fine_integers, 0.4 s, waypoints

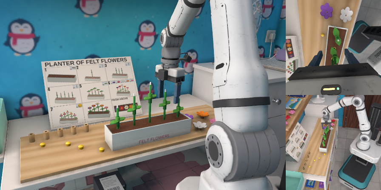R 149 -448 161, 1 0 -100, -62 79 -1, 74. Base. Camera 269 420 454, -2 -95 -31, -100 2 1
14918,-44833,16093,-10274,29616,-72,7383,0,0,0

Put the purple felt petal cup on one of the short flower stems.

5555,-52506,9066,-6977,30597,-23,7383,-4,-3,3
